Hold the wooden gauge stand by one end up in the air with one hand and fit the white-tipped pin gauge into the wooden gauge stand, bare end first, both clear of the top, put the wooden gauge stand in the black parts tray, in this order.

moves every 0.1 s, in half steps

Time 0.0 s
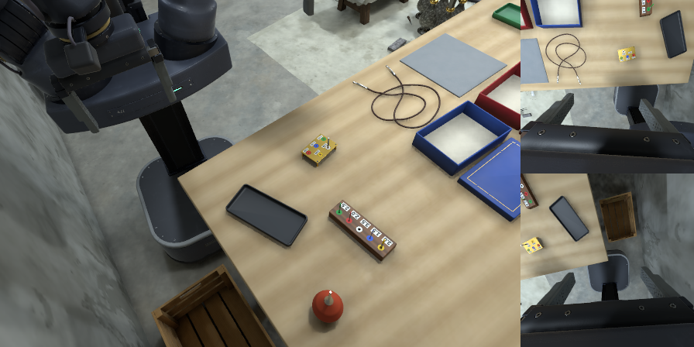C555 R443586348500600500410500456110e373508377 L525581402500600500410500456110e481505465

R497498501 L497498501500500500497
R504504500498500499500 L498504499498502499500
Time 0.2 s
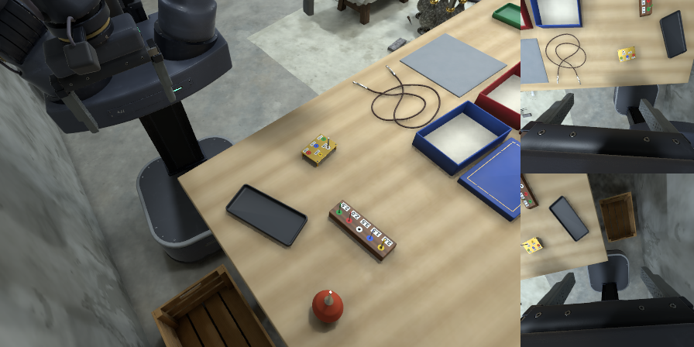C555 R443586347500600500410500456110e373508377 L525581402500600500410500456110e481505465

R515512500495498498494 L497510497496506498490
R531522498491496496500 L497524492495512498500
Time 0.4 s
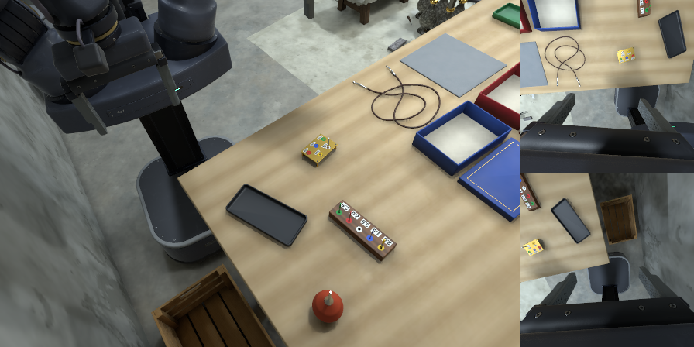C555 R445588347501600497411499455104e374508377 L525583401501600498409500459100e481505465

R550534496488494493495 L498536486491518496483
R567546492482494490500 L498550479487522494500
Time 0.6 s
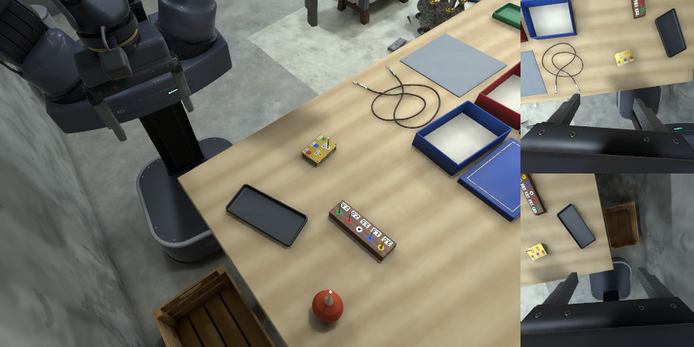C555 R452592346504600492412500453099e378510377 L525588399502600494406500466089e482505464

R580554492477492488494 L498560475483528495489
R586558494478492486500 L498562475482530496500
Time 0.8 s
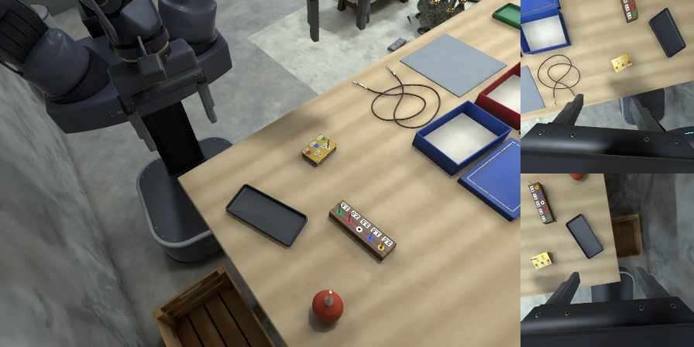C555 R459597345507599486413499451093e384512376 L525593397503599489403500474078e483505463

R588560493476492485494 L497564472480532496490
R589560491476492485500 L497566472480532496500
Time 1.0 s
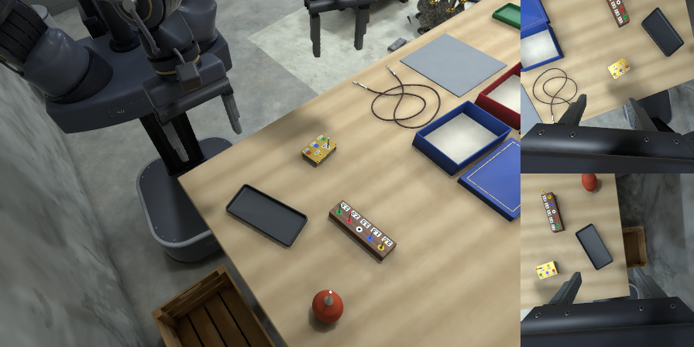C555 R471605344514596476415499448087e392515377 L525603393502598480401500489068e485506462

R589556491477492483495 L494564473481530498490
R588558493477490483500 L495562472480530500500
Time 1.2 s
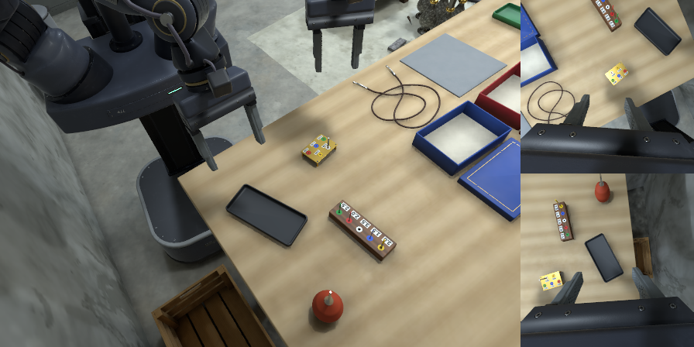C555 R481612343520593469416500445082e400518378 L525610390499596473400499500058e488507459

R591558492477490483494 L495564472480532500489
R591558492477492483500 L492564473480532500500
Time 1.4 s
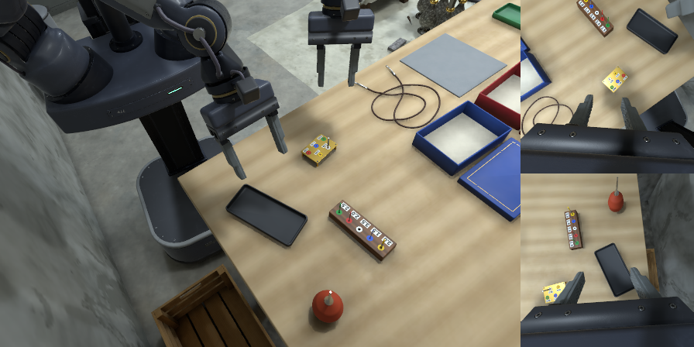C555 R491618342526589462418500442076e409523380 L525617387495594467401500513047e492510456

R591556492478492481495 L492564474481532503490
R588556493478490481500 L492562474481532503500
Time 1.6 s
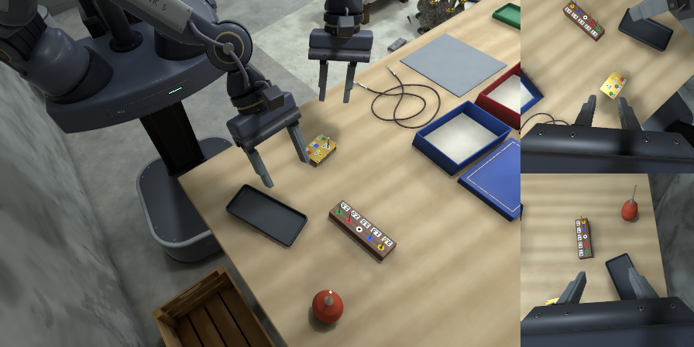C555 R501625342533583456420500440071e418529384 L524625384490592461403499525037e499514454

R584552493479492482496 L492560474481530505494
R577548494480492485500 L493556477484528506500
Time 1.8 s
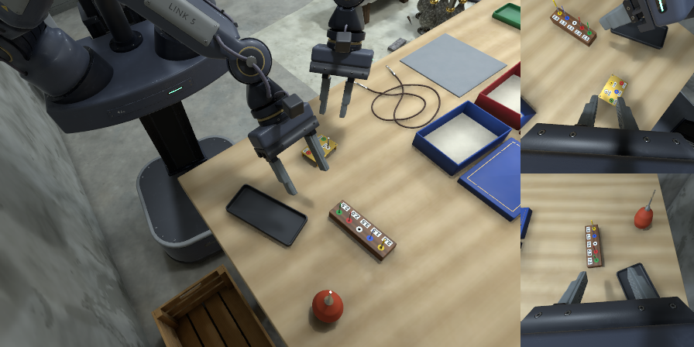C555 R511631341539578451422500437067e426536388 L523632381483588457407499535030e506520453

R565540496484492486500 L495544482487522505500
R547528497488494488500 L492532488490516502500
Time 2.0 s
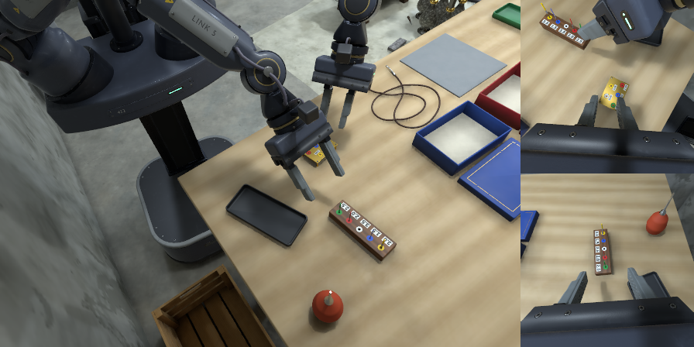C555 R517636340544574448424500435067e432544392 L523636379478586454410499543030e512525453

R528514497492498492500 L494518493493510501500
R513504499495500496500 L495508496497506501500
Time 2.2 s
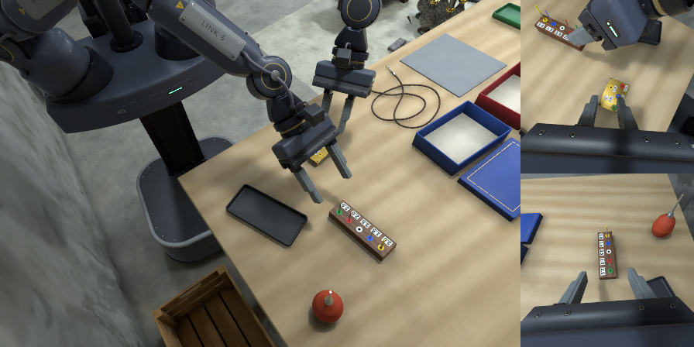C555 R520637340546571447424500435067e434547394 L523638378476585453411500546030e515528453

L496502498500502500497
R497498501
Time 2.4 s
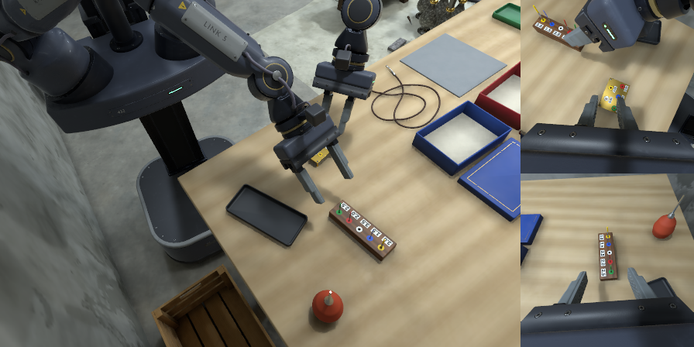C555 R520637340546571446424500435067e435548395 L523638378476585454411500546030e515529452

hold
hold
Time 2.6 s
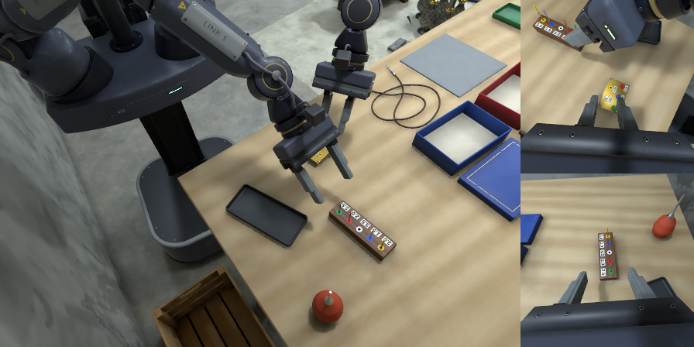C555 R520637340546571446424500435067e435548395 L523638378476585454411500546029e515529452

hold
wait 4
R496498500 L497496501
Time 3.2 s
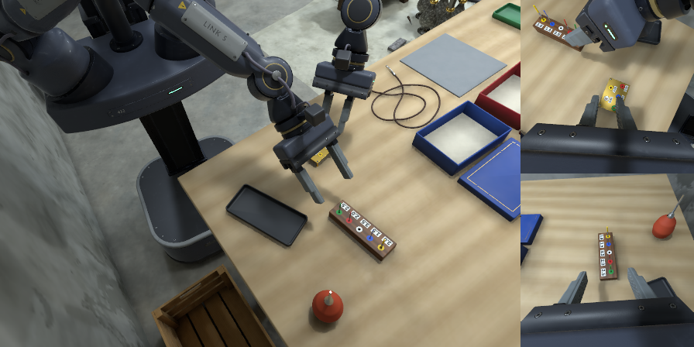C555 R520637340546571446424500435067e435548395 L523638378476585454411500546027e515529452

hold
R496496500
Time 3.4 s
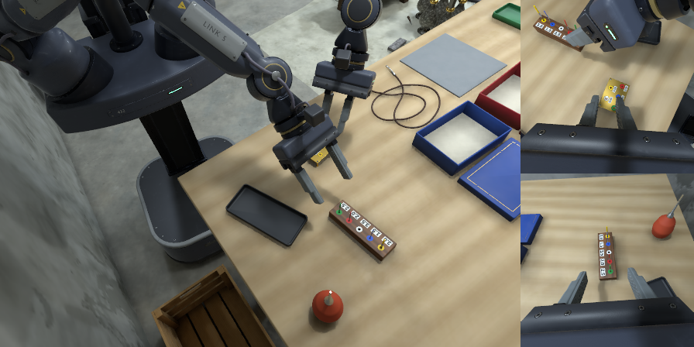C555 R520637340546571446424500435067e435548395 L523638378476585454411500546027e515529452

hold
hold
R497500501500500500497 L496500500500500500496
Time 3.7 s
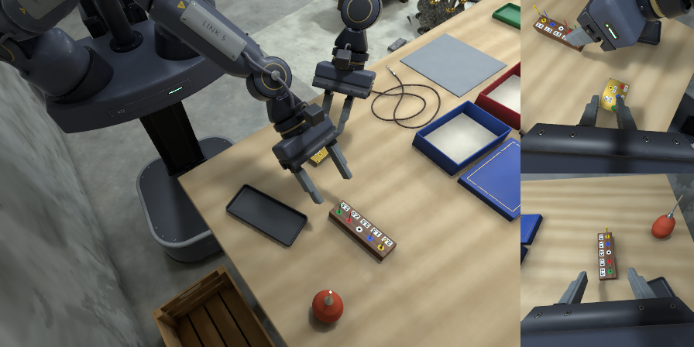C555 R520637340546571446424500435067e435548395 L523638378476585454411500546027e515529452

R501506498 L495506498
R504514495 L493512495498500499490
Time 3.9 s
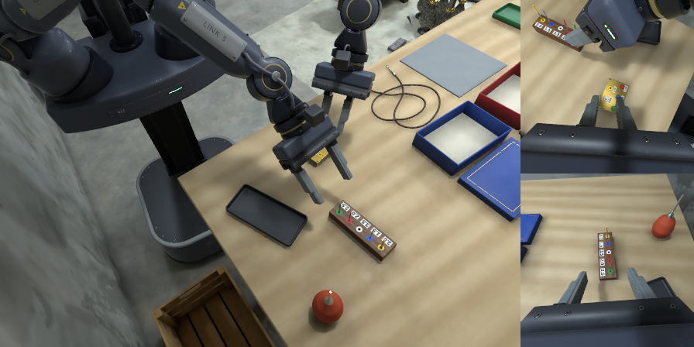C555 R520637340546571446424500435067e435549395 L522639378476585454411500546027e515529452

R509526489 L493522490
R511536485 L492528488
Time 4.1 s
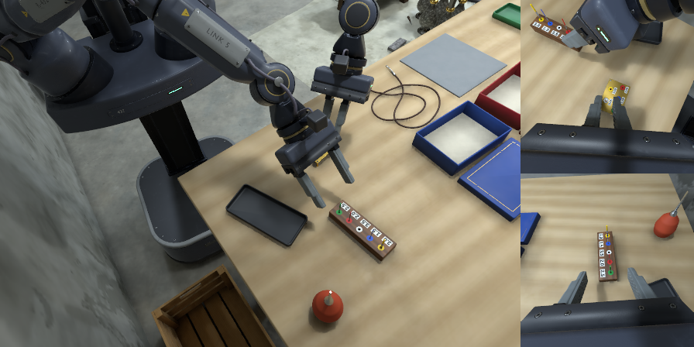C555 R521639339546571446424500435067e436552393 L522640377476585453411500546017e517531451

R513538486 L493524490
R512534488501498498500 L493516495
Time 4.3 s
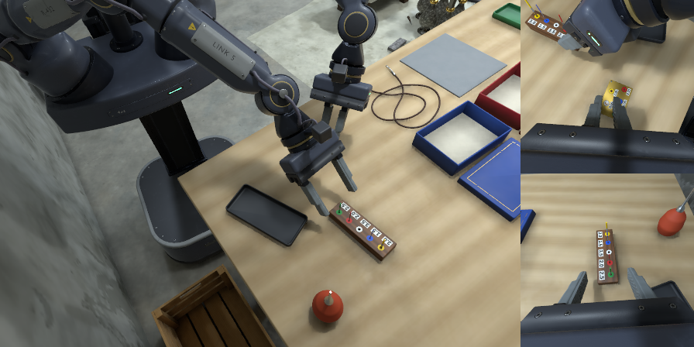C555 R523644337546571446424500435067e437557392 L521644376476585453411500546017e518533450

R507530490501498498494 L496508498
R503524493
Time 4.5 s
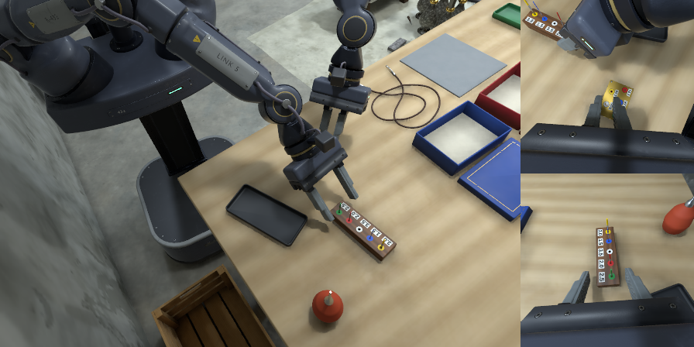C555 R524649336546571447424500434058e438560390 L521646375476585453411500546017e519534449

R502516496
R501508498
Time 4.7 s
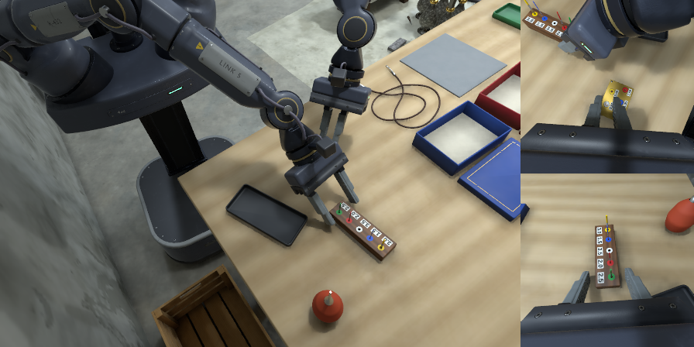C555 R525651335546571447424500434058e439563390 L521646375476585453411500546017e519534449

hold
R497500501
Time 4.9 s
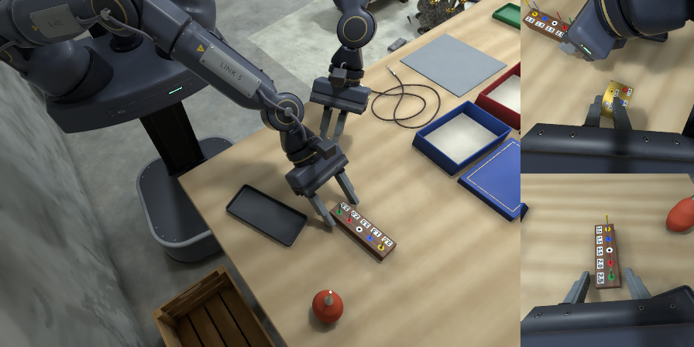C555 R525651335546571447425500434058e439563390 L521646375476585453411500546017e519534449

R497498501500500500460 L497498501500500500482
R497498501500500500460
R497498501500500500460
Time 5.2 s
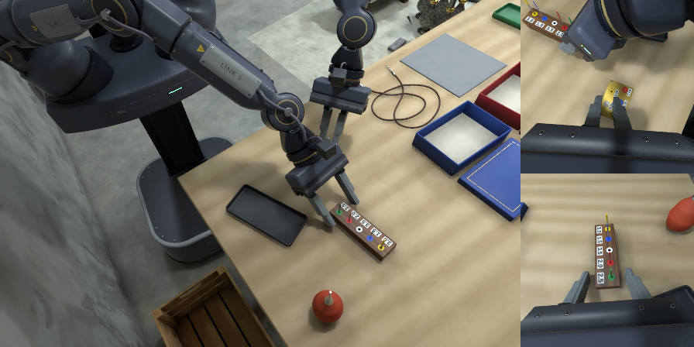C555 R525651335546571447425500434058e439563390 L521646375476585453411500546017e519534449

hold
R497498501500500500460
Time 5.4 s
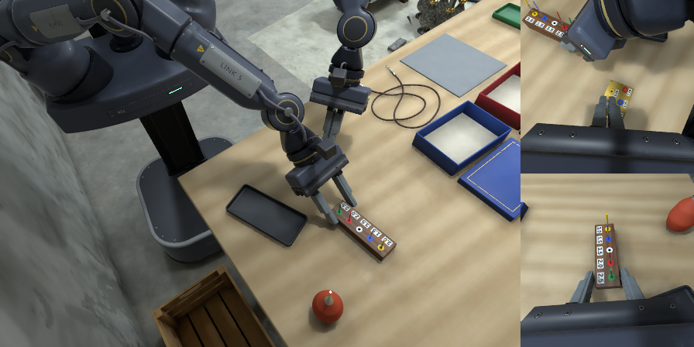C555 R525651335546571447425500434040e439563390 L521646375476585453411500546003e519534449

R497498501498500499460
hold
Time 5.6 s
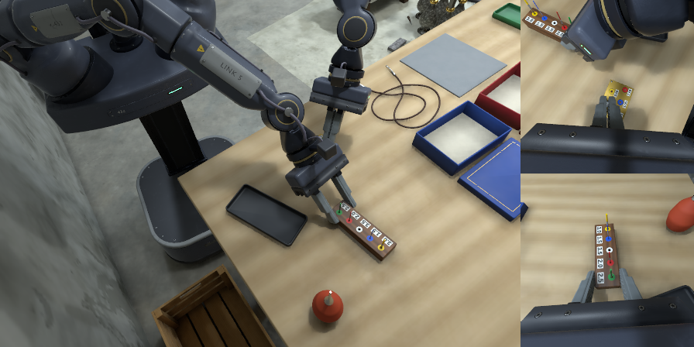C555 R525651335546571447425500434040e439563390 L521646375476585453411500546002e519534449

R497498501500500500500
hold
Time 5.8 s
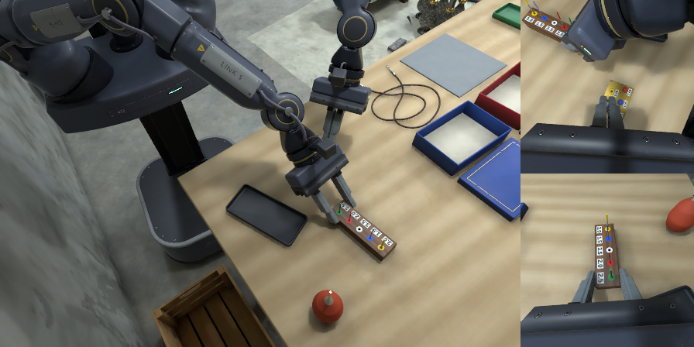C555 R525651335546571447425500434040e439563390 L521646375476585453411500546002e519534449

hold
hold
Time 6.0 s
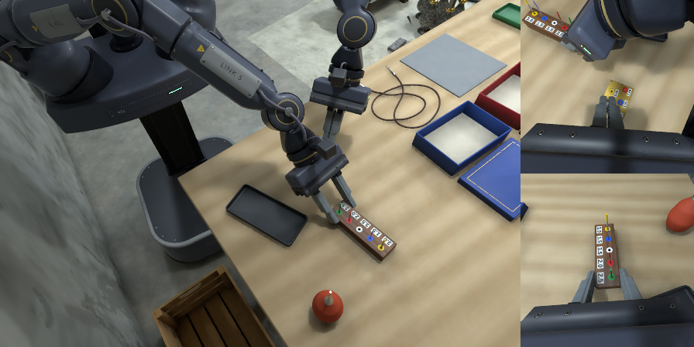C555 R525651335546571447424500434040e439563390 L521646375476585453411500546002e519534449

hold
L497498501500500500509
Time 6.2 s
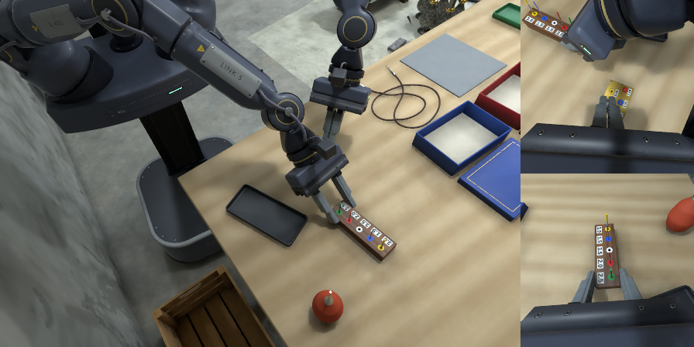C555 R525651335546571447424500434040e439563390 L521646375476585453411500546002e519534449

hold
hold
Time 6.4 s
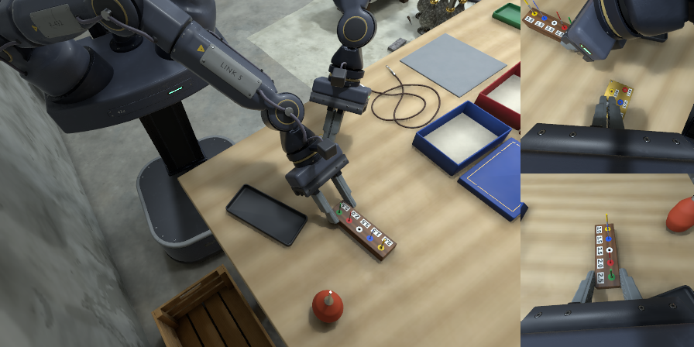C555 R525651335546571447424500434040e439563390 L521646375476585453411500546002e519534449

hold
hold
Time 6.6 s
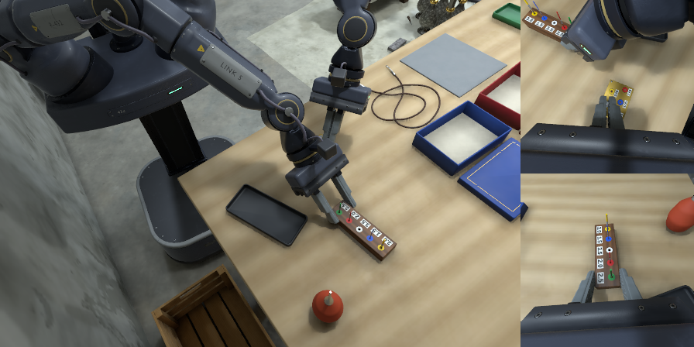C555 R525651335546571447424500434040e439563390 L521646375476585453411500546003e519534449

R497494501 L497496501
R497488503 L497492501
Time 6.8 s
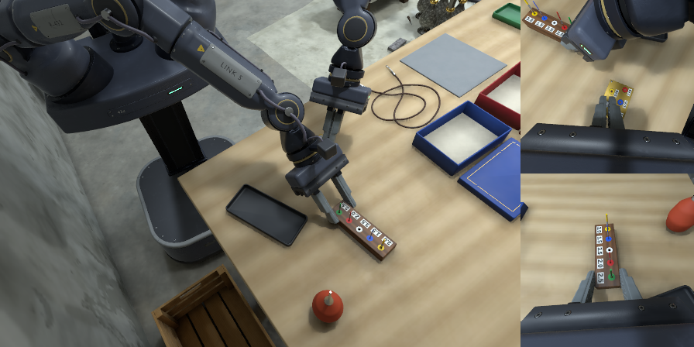C555 R525651335546571447424500434040e439563390 L521646375476585453411500546003e519534449

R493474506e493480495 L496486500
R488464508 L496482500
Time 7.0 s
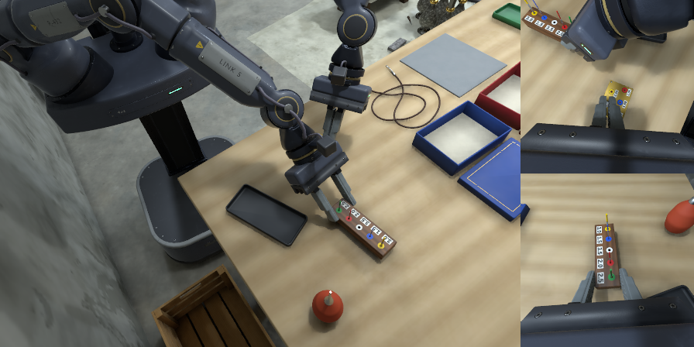C555 R525650335546571447425500434040e438561390 L521645375476585453411500546003e518533450

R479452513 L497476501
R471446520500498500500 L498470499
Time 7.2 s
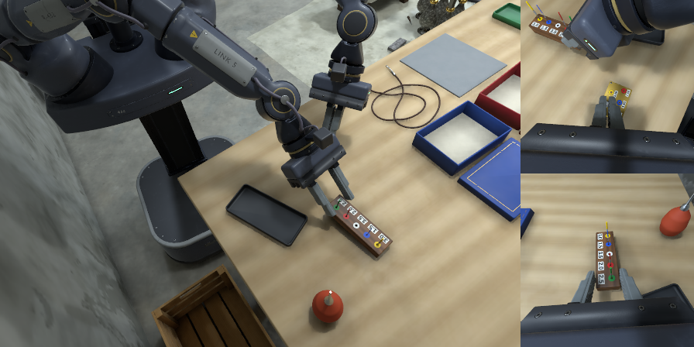C555 R523646336546571447425500434040e437556391 L521643375476585453411500546003e517532450

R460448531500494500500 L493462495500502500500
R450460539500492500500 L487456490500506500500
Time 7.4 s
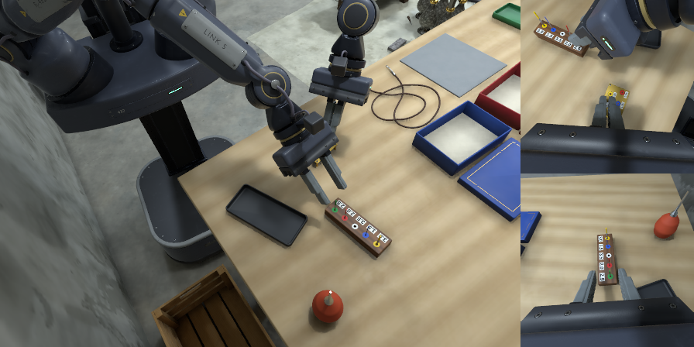C555 R519638340548571448426500433029e434547394 L520638375475585453411500547003e515529450

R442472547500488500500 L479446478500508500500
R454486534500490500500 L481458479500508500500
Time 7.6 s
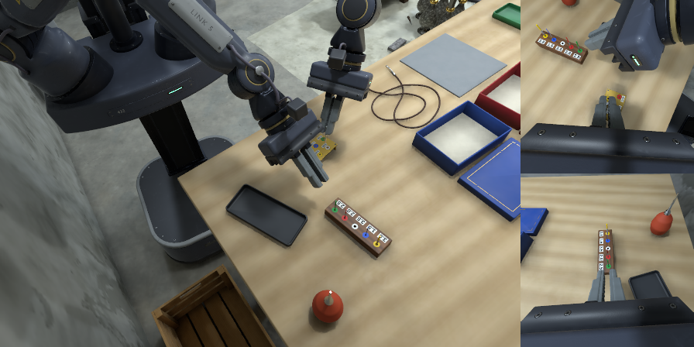C555 R514636343549571449428500430008e432541402 L519634373474585454413500548003e513526450

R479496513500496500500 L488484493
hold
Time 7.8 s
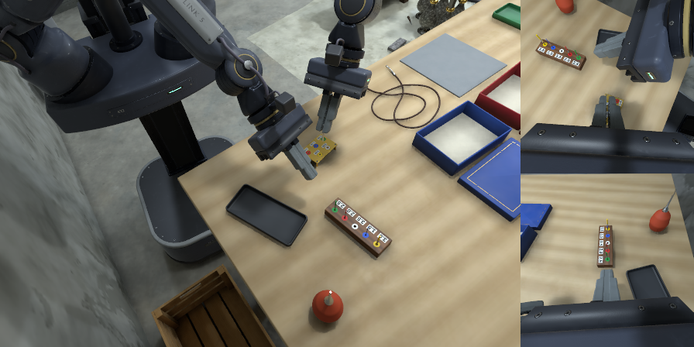C555 R510635346551571451431500428000e432539405 L517631371473585455414500551003e512525449

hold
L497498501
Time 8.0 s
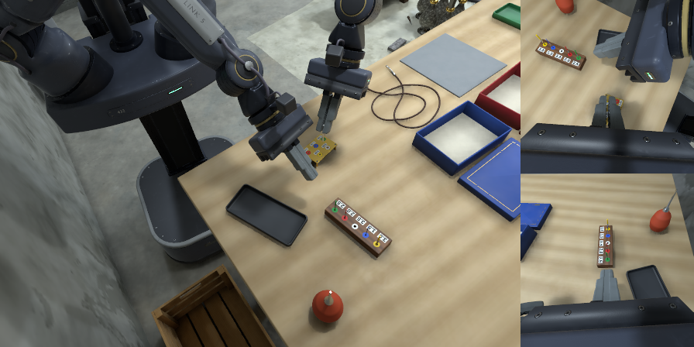C555 R510635346551571451431500428000e432539405 L517631371473585455414500551003e512525450

R497498501500500500540
R497498501500500500540
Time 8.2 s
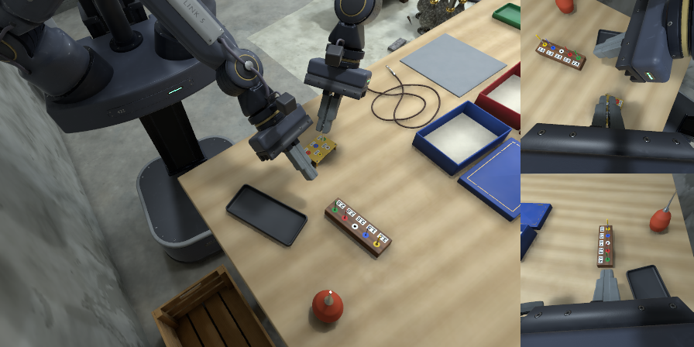C555 R510635346551571451431500428000e432539404 L517631371473585455414500551003e512525450

R497498501500500500540
R497498501500500500540
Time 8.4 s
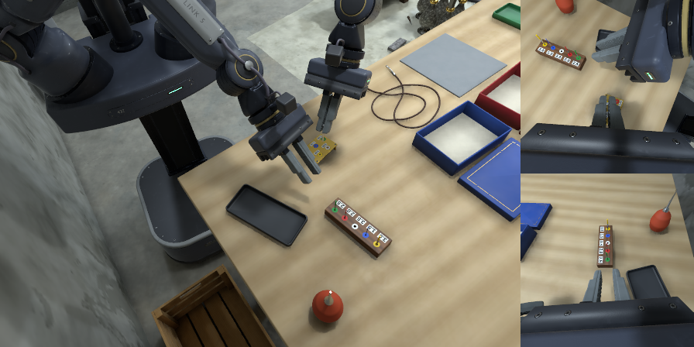C555 R510635346551571451431500428025e432539404 L517631371473585455414500551003e512525450

R497498501500500500540
R497498501500500500534
